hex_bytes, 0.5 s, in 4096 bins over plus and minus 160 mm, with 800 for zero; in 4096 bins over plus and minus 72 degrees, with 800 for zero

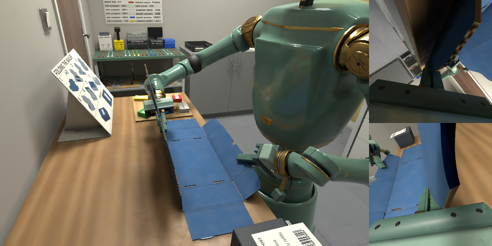R -73 395 705, 22 50 -84, -98 8 -21, 3. L 179 415 557, -61 41 68, -66 -74 -15, 3. Base. Camera 1258, 0 47 88, 100 -1 0

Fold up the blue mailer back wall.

7CC80681E7F98017F6FFF8A89E687BAF180443CFF9800800800
